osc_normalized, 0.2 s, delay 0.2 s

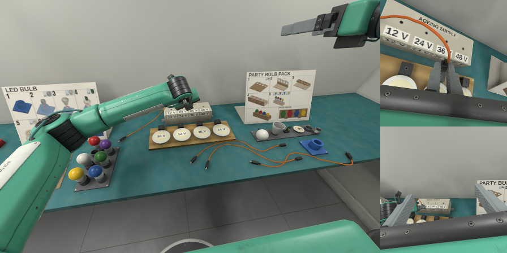R 500 -356 486, 93 26 -27, 25 -97 -6, 110. L 695 -97 163, 63 -25 -73, 5 -93 36, 11. Base. Camera 137 -15 540, 73 -11 -68, -15 -99 0

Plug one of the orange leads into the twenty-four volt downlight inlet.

[0.000, 0.000, 0.000, 0.000, 0.000, 0.000, -1.00, -0.024, -0.327, -0.084, 0.172, -0.178, -0.276, 0.99, 0.000, 0.000, 0.000]
